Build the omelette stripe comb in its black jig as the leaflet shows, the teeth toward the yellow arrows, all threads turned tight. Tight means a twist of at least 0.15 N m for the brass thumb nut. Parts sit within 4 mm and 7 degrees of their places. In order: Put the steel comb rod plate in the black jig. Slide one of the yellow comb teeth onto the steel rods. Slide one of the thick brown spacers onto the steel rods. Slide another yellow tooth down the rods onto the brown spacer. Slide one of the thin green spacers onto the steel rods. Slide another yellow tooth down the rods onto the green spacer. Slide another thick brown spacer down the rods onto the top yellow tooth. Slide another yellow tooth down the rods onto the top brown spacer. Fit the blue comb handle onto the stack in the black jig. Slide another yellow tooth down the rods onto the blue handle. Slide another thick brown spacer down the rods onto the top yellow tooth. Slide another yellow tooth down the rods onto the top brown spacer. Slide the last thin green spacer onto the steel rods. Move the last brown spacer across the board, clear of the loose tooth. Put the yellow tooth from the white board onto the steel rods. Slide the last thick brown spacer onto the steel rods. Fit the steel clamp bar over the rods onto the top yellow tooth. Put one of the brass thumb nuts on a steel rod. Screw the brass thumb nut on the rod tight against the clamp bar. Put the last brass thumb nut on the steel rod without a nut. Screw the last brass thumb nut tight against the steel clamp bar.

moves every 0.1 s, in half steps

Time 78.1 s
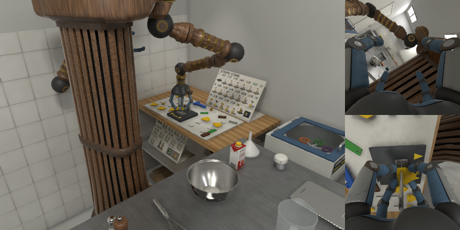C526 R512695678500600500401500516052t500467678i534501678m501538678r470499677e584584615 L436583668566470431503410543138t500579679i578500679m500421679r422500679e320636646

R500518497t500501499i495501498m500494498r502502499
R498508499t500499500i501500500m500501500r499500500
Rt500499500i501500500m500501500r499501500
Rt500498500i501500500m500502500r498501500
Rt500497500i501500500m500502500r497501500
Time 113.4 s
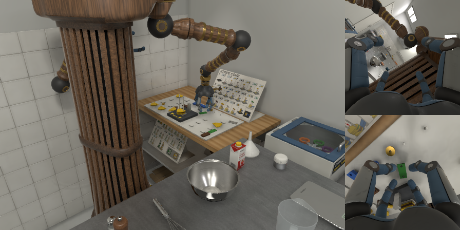C526 R553701688499600501436500423054t500463679i536500679m500537679r463500679e590568612 L436583668566470431503410543138t500579679i578500679m500421679r422500679e320636646

hold
hold
R494500501498488499500t500501499i499500500m500498499r502500499
R492502501497476498500t500505498i495500498m500494497r507500497
R490508500497476498500t500502500i499500500m500498500r503500500
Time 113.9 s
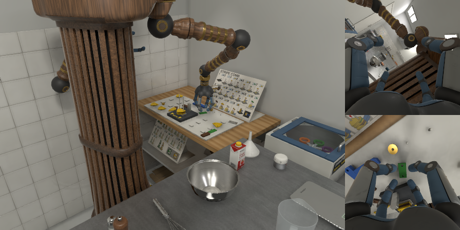C526 R553701688499600500443500418050t500465678i535500678m500535678r465500678e590567614 L436583667566470431503410543138t500579679i578500679m500421679r422500679e319636646

R493514499500480497500t500501500i498500500m500498500r502500500
R496522499t500503499i494500498m500494498r505500498
R498524499500498500500t500503501i497500501m500497501r502500501
R498518499t500503501i497500501m500498501r503500501
R498510499t500502501i499500502m500499502
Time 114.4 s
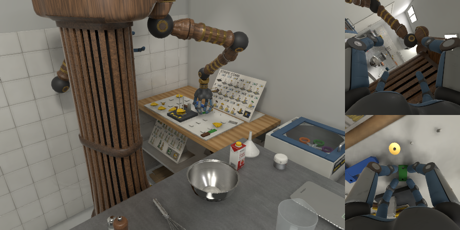C526 R552707689500600500451500413042t500469679i531500678m500531678r470500679e588570617 L436583668566470431503410543138t500579679i578500679m500421679r422500679e319636646

Rt500505500i496500500m500496500r504500500
Rt500505500i495500500m500495500r505500500
Rt500505500i495500500m500495500r505500500
Rt500505500i495500500m500495500r505500500
Rt500499500i494500500m500494500r500500499
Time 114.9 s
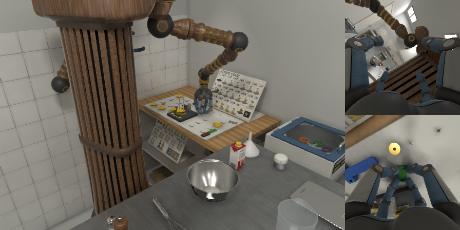C526 R552707689500600500451500413031t500475679i526501680m500526680r474500680e588571617 L436583668566470431503410543138t500579679i578500679m500421679r422500679e319636646

Ri493500499m500493499
Ri493499499m500493499
Ri492499499m500492499
Rt500502499i496499498m500496498r501501499
R497502500t500505498i492499495m500492495r507501497
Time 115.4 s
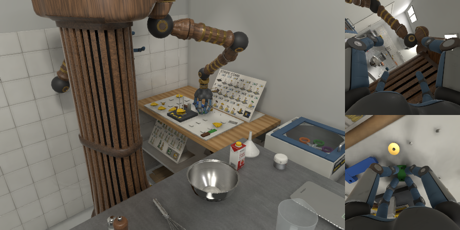C526 R552707688500600500451500413029t500473679i522500680m501522680r472499679e588570617 L436583667566470431503410543138t500579679i578500679m500421679r422500679e320636646

Rt500509496i487500492m500487492r512501494
Rt500510496i485499492m499485492r514501494
Rt500509496
R497500498i487497493
R497494498m496488494
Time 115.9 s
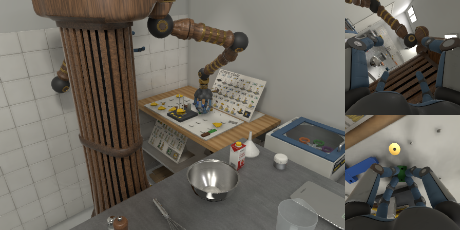C526 R552707689500600500451500413023t500476678i519505678m504518678r475495678e588571617 L436583668566470431503410543138t500579679i578500679m500421679r422500679e320636646

R497488498
R498484499t500505498i493495497m496494497r507505497
R498482499
R498482499
R498484499
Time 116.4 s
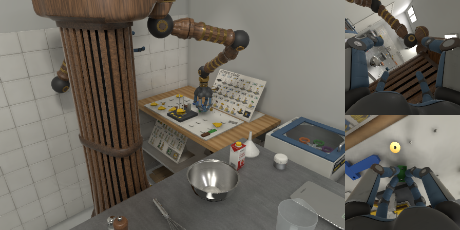C526 R552703688500600500451500413022t500476678i518505678m504518678r475495678e589568616 L436583668566470431503410543138t500579679i578500679m500421679r422500679e319636646

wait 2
R498498499
hold
R498496499
R498488499e502488504
R497474498e503478505
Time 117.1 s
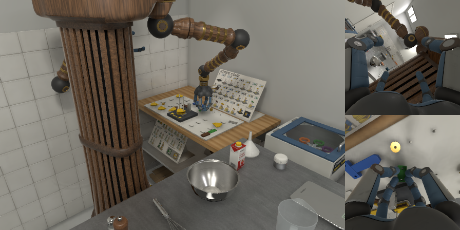C526 R552701689500600500451500413022t500476678i518505678m504518678r475495678e589566616 L436583668566470431503410543138t500579679i578500679m500421679r422500679e319636646

R488454496500508500500
R478438493500516500500
R461428488500530500500t500505497i492495496m496493496r508505496
R444422484500544500500t500506496i491495495m496492495r509505495
R437420483500548500500t500507496i490495495m496490495r511505495
